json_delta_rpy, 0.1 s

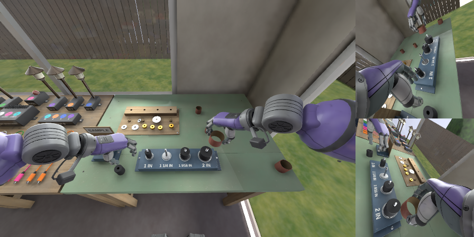R 405 -154 140, 1 0 -100, 72 69 0, 47, tips 15 17 124, 24 78 125, 6 79 125, -10 42 56. L 342 199 101, 0 0 -100, -64 77 0, 45, tips 15 -17 124, 24 -77 126, 6 -77 125, -10 -40 66. Base. Head 0 48. Camera 150 0 528, 67 0 -74, 0 -100 0

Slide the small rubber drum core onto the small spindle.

{"right": {"position": {"x": -7.0, "y": 9.5, "z": -0.4}, "rotation": {"roll": -0.2, "pitch": -0.1, "yaw": 1.6}, "grip": 0.33, "ring": {"ring_x": 0.0, "ring_y": 1.0, "ring_z": -0.9}}, "left": {"position": {"x": -4.9, "y": 9.8, "z": -7.4}, "grip": 0.46}}
